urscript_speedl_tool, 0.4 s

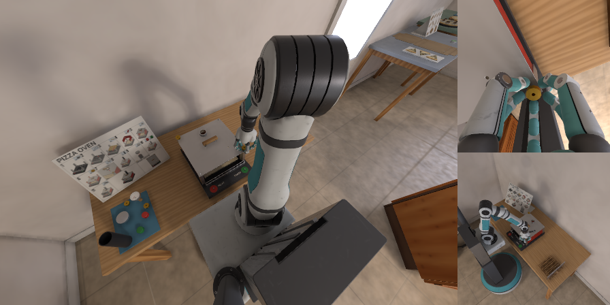R 85 665 486, 0 100 0, 69 0 -72, 35, tips 0 -25 146, 24 -7 146, 15 21 147, -15 21 146, -24 -8 147. Base. Camera 845, 0 83 56, 100 0 0

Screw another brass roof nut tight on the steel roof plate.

speedl(in_tool([-0.001, 0.000, 0.000, 0.00, 0.00, -1.99]), a=5)
rq_move(199)
set_thumb([0.000, 0.000, 0.000])
set_index([0.000, 0.000, 0.000])
set_middle([0.000, 0.000, 0.000])
set_ring([0.000, 0.000, 0.000])
set_little([0.000, 0.000, 0.000])
set_base([0.000, 0.000, 0.000])
